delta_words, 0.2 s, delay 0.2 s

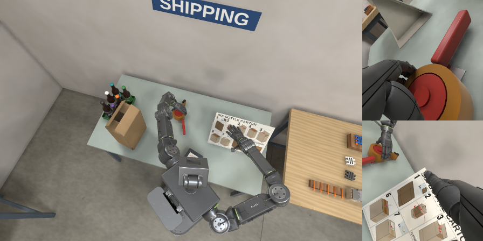R 342 1308 444, -1 100 5, -23 -5 97, 24, tips 47 87 63, 23 119 84, 4 129 86, -15 122 81, -33 103 71. L -14 1585 772, 0 100 -1, -93 0 36, 81, tips 15 20 99, 17 -99 98, 3 -98 101, -12 -91 102, -24 -89 85. Base. Camera 2370, 0 91 40, 100 0 0

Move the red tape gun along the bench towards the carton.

R right 0t500500500i500502497m500500500r500501499 L left 1 down 2 tipaway 0t498511490i501489491m500489491r501484489l499487489 B500500500
